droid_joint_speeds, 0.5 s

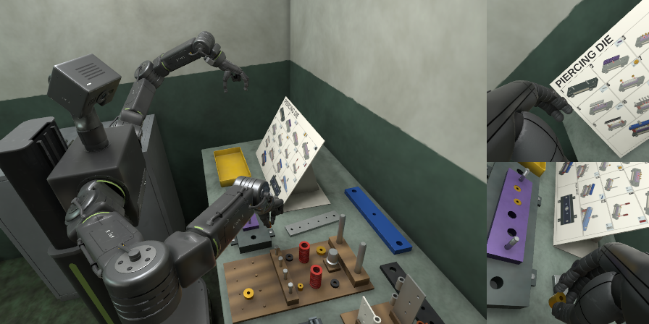R joints 117 62 -118 117 97 -46 -7, 485 -189 104, 8 -10 -99, 54 84 -4, 4, tips 13 31 104, 21 50 106, 5 45 105, -9 35 48, -18 34 44. L joints 150 62 -121 99 -81 79 -148, 500 328 334, 0 0 -100, -100 0 0, 65, tips 13 0 104, 20 -78 105, 5 -78 105, -8 -34 56, -18 -33 50. Torso joints 610. Base. Camera 357 -743 680, 11 83 -54, 98 -19 -9

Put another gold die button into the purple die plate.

[-0.02, -0.76, 0.12, 0.35, -0.94, -0.59, 2.03, 1.00, 0.000, 0.000, 0.000, 0.000, 0.000, 0.000, 0.000, 0.000, 0.000, 0.000, 0.000, 0.000, 0.000, 0.000, 0.000, 0.00, 0.00, 0.00, 0.00, 0.00, 0.00, 0.00, 0.19, 0.000, 0.000, 0.000, 0.000, 0.000, 0.000, 0.000, 0.000, 0.000, 0.000, 0.000, 0.000, 0.000, 0.000, 0.000, 0.001, 0.000, 0.000, 0.000]
